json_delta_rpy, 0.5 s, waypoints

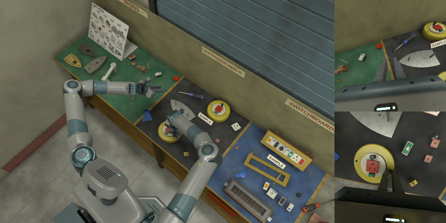R 568 157 55, -1 1 -100, 16 -99 -1, 12. L 718 442 132, 70 -9 -71, -12 -99 0, 24. Camera 105 -362 1657, 30 38 -88, 71 -70 -6

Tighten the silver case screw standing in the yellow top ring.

{"right": {"position": {"x": 6.0, "y": -6.9, "z": -0.4}, "rotation": {"roll": 0.0, "pitch": -0.8, "yaw": 68.8}}, "left": {"position": {"x": 0.1, "y": -0.1, "z": -0.1}}}
